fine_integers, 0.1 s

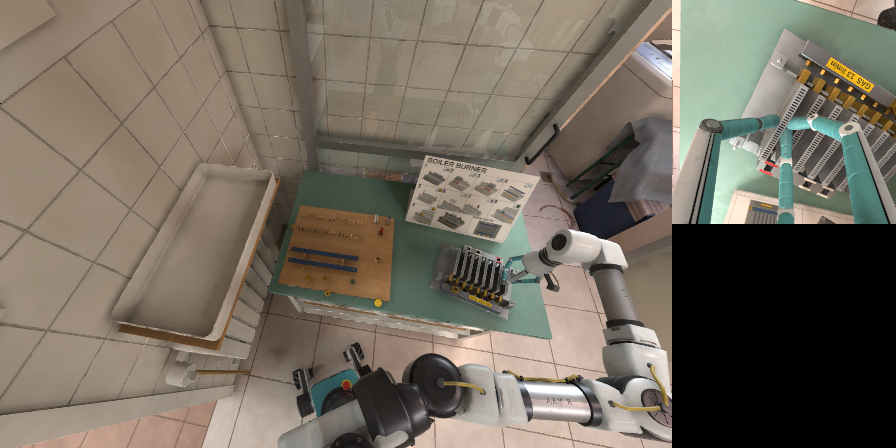R 199 -722 79, 0 4 -100, 74 68 3, 6, tips 0 -12 199, 6 6 198, -4 6 198. Base. Camera 156 -37 991, 47 -18 -86, -36 -93 -1
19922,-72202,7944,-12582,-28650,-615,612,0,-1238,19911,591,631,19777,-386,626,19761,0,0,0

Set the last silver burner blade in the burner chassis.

19908,-72199,7555,-12583,-28658,-608,0,0,-538,19711,391,331,19677,-86,126,19661,4,-17,2
